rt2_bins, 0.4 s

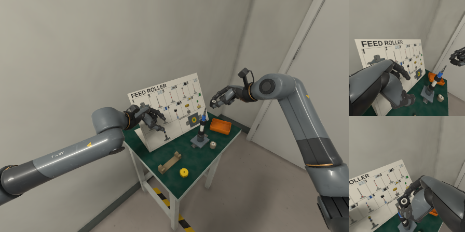R 641 -97 250, 2 69 -73, 99 -12 -9, 13, tips 16 25 123, 25 65 125, 6 44 63, -13 42 57. L 551 120 188, 16 -74 -66, -98 -21 0, 24, tips 16 -18 123, 26 -74 125, 6 -44 75, -13 -40 66. Base. Head 7 39. Camera 135 11 573, 77 10 -63, 13 -99 0

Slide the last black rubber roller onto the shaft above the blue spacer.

0 128 134 127 128 130 128 255 128 128 128 128 128 128 128 128 128 128 128 128 128 128 128 128 128 128 191 128 128 128 128 128 128 128 128 128 128 128 128 128 128 128 128 128
